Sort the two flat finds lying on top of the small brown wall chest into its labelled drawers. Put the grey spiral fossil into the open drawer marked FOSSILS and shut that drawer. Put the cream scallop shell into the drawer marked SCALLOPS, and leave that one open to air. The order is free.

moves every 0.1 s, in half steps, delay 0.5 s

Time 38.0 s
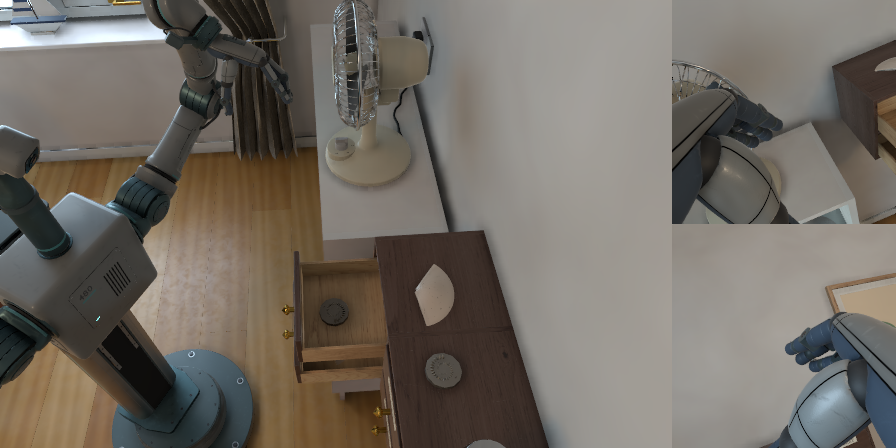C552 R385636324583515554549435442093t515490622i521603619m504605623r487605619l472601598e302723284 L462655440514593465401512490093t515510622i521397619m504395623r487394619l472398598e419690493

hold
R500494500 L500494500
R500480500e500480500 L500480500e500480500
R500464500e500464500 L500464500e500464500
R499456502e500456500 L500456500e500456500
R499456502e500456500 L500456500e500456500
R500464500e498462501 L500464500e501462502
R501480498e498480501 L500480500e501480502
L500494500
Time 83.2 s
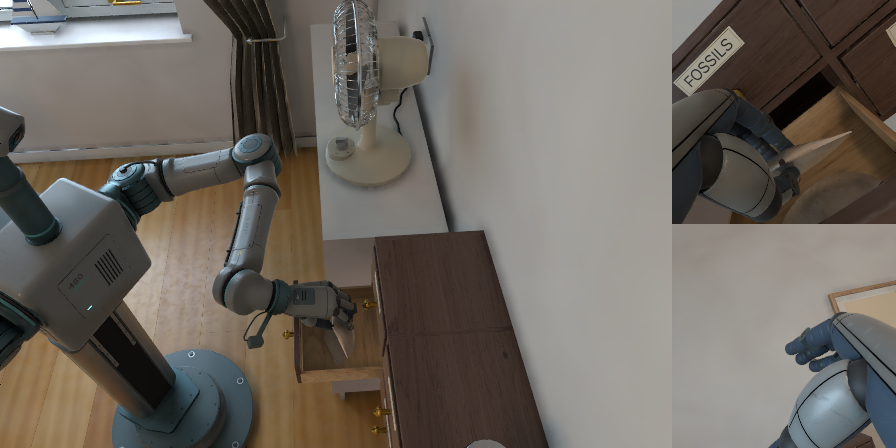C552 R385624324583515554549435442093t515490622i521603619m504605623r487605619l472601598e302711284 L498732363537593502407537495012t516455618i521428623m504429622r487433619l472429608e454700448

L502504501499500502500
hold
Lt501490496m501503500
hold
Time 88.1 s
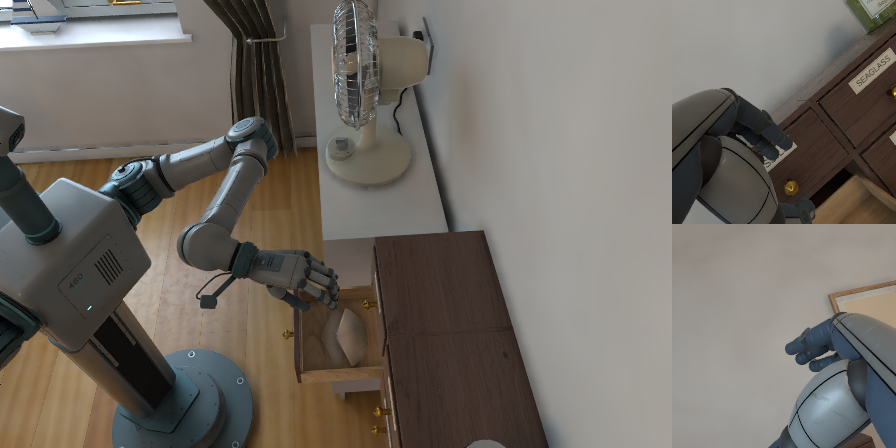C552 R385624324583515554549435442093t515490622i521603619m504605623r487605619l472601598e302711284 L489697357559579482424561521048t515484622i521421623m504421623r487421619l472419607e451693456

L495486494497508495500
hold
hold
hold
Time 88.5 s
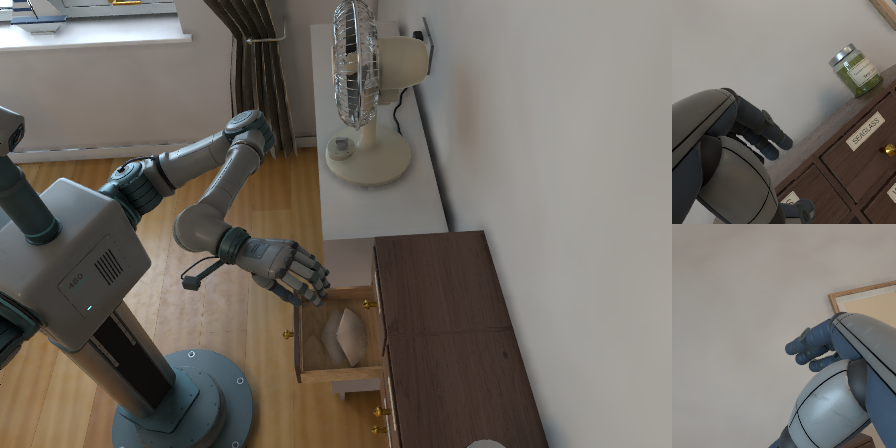C552 R385624324583515554549435442093t515490622i521603619m504605623r487605619l472601598e302711284 L485686353565569467439573531048t515484622i521421623m504421623r487421619l472419607e450693461

hold
hold
hold
hold
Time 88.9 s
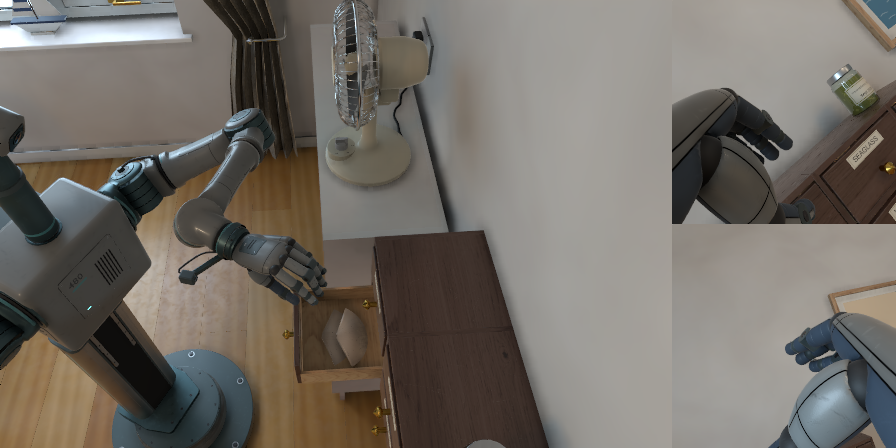C552 R385624324583515554549435442093t515490622i521603619m504605623r487605619l472601598e302711284 L484684352565567464442574533048t515484622i521421623m504421623r487421619l472419607e450693462

hold
hold
hold
hold
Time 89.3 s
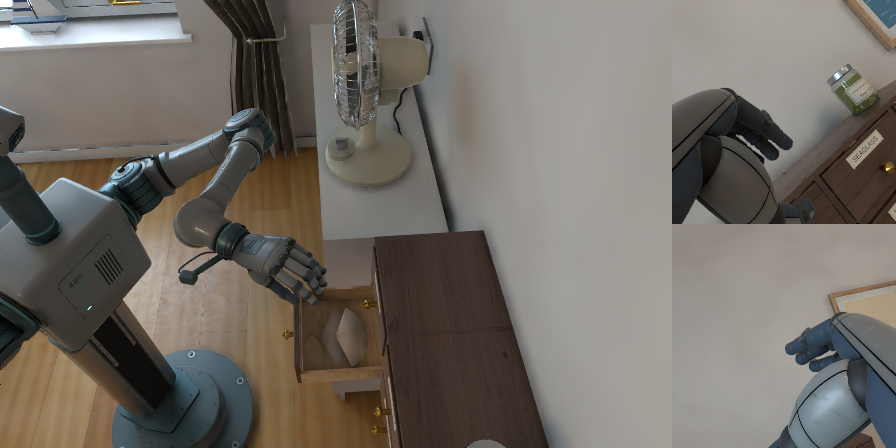C552 R385624324583515554549435442093t515490622i521603619m504605623r487605619l472601598e302711284 L484684352565567464442574533048t515484622i521421623m504421623r487421619l472419607e450693462

hold
hold
hold
hold
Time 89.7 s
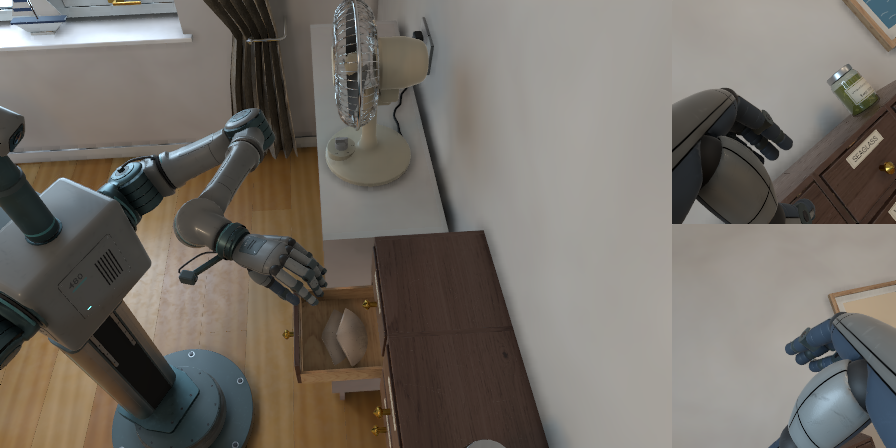C552 R385624324583515554549435442093t515490622i521603619m504605623r487605619l472601598e302711284 L484684352565567464442574533048t515484622i521421623m504421623r487421619l472419607e450693462

done
